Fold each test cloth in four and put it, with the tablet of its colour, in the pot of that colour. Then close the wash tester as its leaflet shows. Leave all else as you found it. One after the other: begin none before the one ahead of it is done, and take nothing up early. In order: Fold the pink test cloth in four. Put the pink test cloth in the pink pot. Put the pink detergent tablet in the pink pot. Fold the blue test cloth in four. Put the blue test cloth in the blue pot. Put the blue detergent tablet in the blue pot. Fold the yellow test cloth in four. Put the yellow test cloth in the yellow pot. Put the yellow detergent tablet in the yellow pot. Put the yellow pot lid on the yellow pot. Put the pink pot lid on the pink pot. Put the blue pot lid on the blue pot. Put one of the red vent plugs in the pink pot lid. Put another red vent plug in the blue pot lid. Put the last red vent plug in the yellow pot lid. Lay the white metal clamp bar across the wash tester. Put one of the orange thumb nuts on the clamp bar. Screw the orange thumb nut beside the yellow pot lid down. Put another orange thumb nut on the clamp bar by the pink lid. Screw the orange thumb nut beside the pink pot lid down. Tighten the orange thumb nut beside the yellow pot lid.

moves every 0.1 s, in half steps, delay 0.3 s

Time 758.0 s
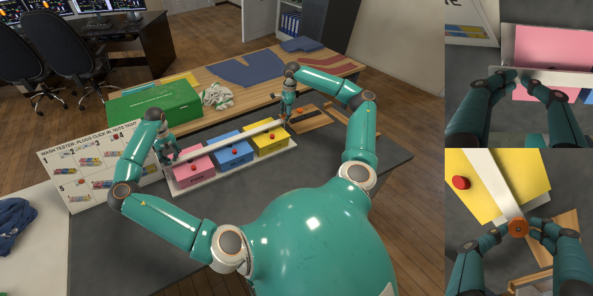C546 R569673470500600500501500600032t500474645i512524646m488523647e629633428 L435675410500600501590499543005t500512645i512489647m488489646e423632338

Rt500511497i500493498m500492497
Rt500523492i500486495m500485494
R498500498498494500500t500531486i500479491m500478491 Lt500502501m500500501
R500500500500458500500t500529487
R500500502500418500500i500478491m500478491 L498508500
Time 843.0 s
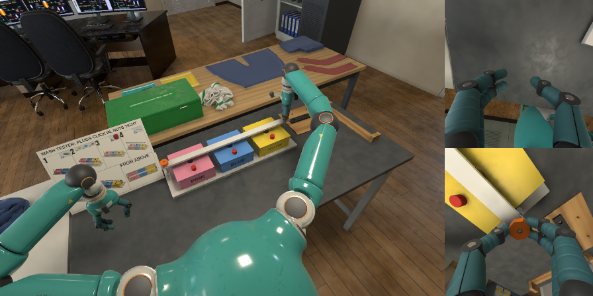C546 R568674470500600500531500595024t500479645i512520646m488520646e584632399 L401669341500600500582500557038t500528646i512473647m488473647e363629279

hold
R502498502500514500500
R502498502500524500500
R502498502502526500500e500492498
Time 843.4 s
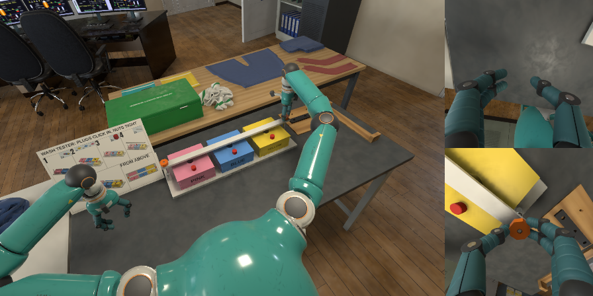C546 R568674470500600500539500592024t500479645i512520646m488520646e583632399 L401669341500600500582500557038t500528646i512473647m488473647e363629279

R502498502502526500500
R502498502500518500500
R502498502500510500500
hold
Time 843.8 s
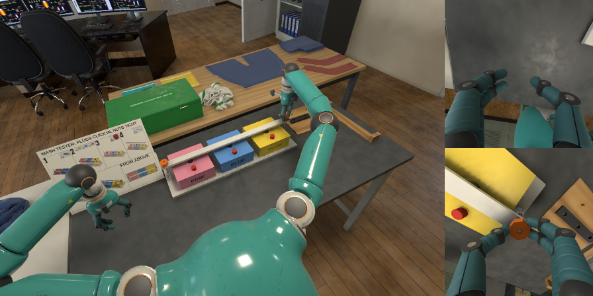C546 R568674470500600500550500587024t500479645i512520646m488520646e584631398 L401669341500600500582500557038t500528646i512473647m488473647e363629279

hold
R504498502500512500500
R504498502500520500500
R504498502500524500500
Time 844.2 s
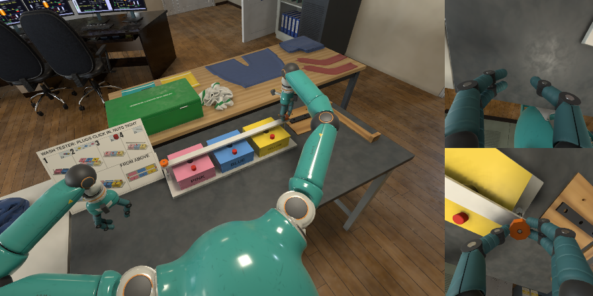C546 R568674470500600500554500584024t500479645i512520646m488521646e583631399 L401669341500600500582500557038t500528646i512473647m488473647e363629279

R504498502500524500500
hold
hold
hold
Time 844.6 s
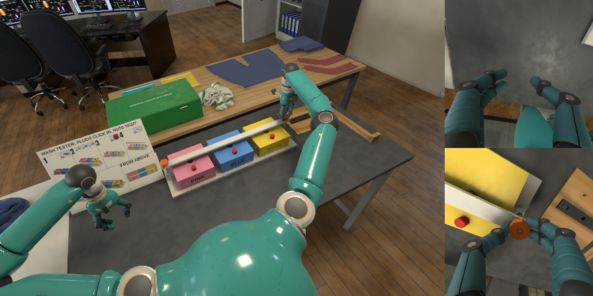C546 R568674470500600500562500578024t500479645i512519646m488521646e583631399 L401669340500600500582500557038t500528646i512473647m488473647e363629279

R504498500502514500500
R504498500502522500500
R504498500500526500500
R504498500500524498500
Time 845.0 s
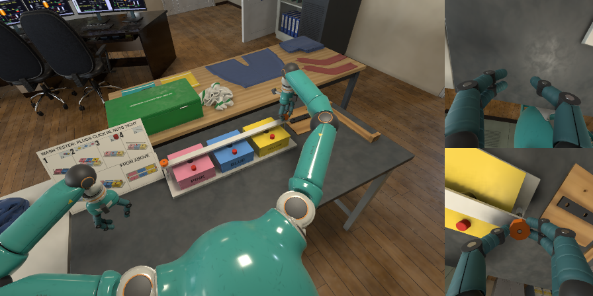C546 R568674470500600500565500576024t500479645i512519646m488521646e583631399 L401669341500600500582500557038t500528646i512473647m488473647e363629279

R504498500500516498500
R504498500500510500500
hold
hold
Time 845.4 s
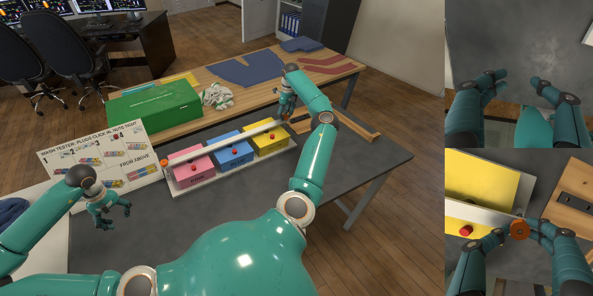C546 R567674470500600500574500567024t500479645i512519646m488521646e583631399 L401669341500600500582500557038t500528646i512473647m488473647e363629279

R506498500500514500500
R506498500500520500500
R506498500500522500500
R506498500500522500500
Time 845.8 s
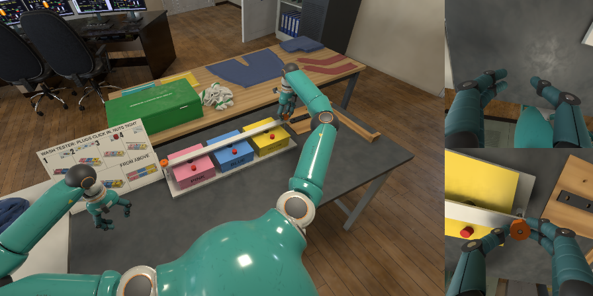C546 R567674470500600500575500566024t500479645i512519646m488521646e583631399 L401669341500600500582500557038t500528646i512473647m488473647e363629279

R506498500500518500500
hold
hold
R506498498500494498500t500528487i500479492m500477491
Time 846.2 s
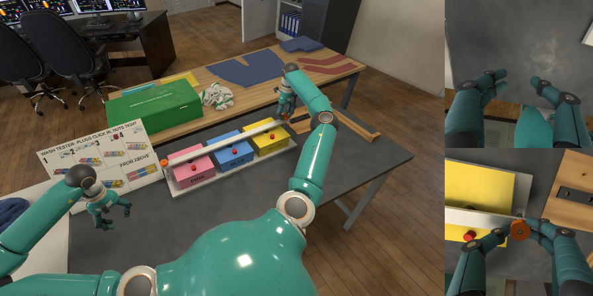C546 R567674470500600500581500558024t500479645i512519646m488522646e583631399 L401669341500600500582500557038t500528646i512473647m488473647e363629279

R506496498500484498500t500510497i500493498m500492498
R506486498500486500500t500499500i500501500m500501500
R504474498500490500500
R504458496500486500500t500500499i500501500m500502500
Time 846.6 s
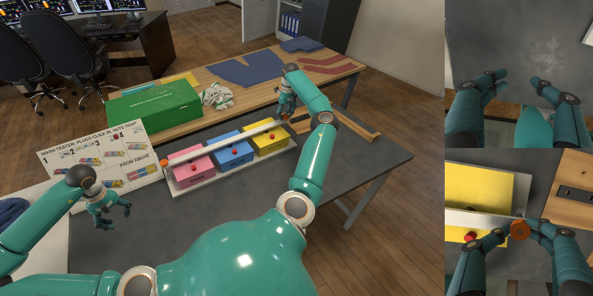C546 R567674470500600500579500562025t500479645i512520646m488522646e583631399 L401669341500600500582500557038t500528646i512473647m488473647e363629279

R502456492500480500500t500502499m500501500
R501470482500472500500t500494500i500507500m500506500
R501484470500468500500t500495500i500505500m500505500e531488477
R500492456498468500500t500487500i500513500m500512500
